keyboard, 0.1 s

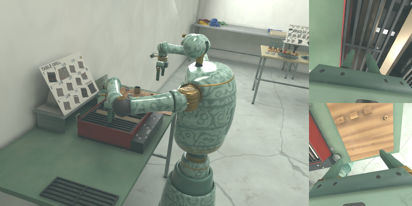R 107 685 1947, -1 100 0, 32 0 95, 110. L -172 787 1442, -1 100 1, 31 0 95, 37. Base. Camera 925, 4 42 91, 100 -10 0

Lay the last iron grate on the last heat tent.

L> r8 s19
